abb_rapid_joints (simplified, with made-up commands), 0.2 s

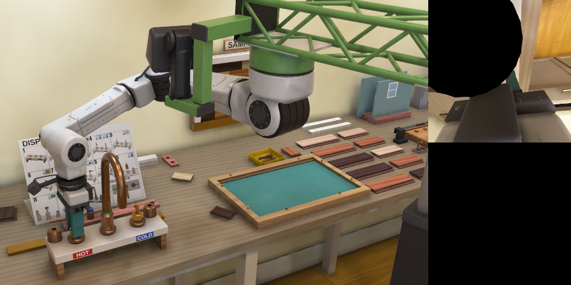R joints 6 88 -106 92 -93 73 11, 694 312 901, 0 0 -100, -97 25 0, 26. Torso joints 441. Base. Camera -320 948 1670, 60 -68 -41, -74 -67 3
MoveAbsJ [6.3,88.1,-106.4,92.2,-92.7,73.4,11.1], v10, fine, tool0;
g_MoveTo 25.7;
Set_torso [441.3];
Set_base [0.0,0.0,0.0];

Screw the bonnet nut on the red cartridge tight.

MoveAbsJ [6.3,88.1,-106.4,92.2,-92.6,73.5,11.9], v10, fine, tool0;
g_MoveTo 35.8;
